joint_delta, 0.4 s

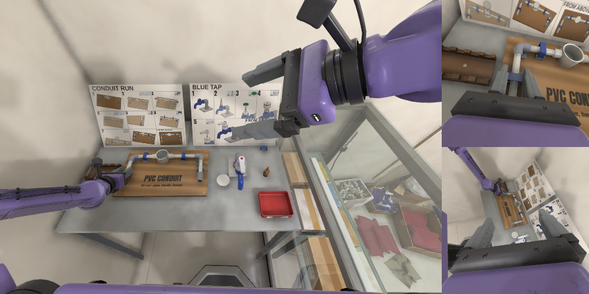R joints 143 61 83 128 111 59 -32, 367 -39 496, 37 73 -58, 91 -17 37, 94. L joints 128 69 2 112 -32 37 124, 514 426 31, 80 4 -59, 4 -100 0, 32. Torso joints 828. Base. Camera 123 0 677, 64 2 -77, 2 -100 0

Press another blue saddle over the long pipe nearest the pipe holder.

R499496500496500500499500 L522499482506513489497489 T499 B500500500
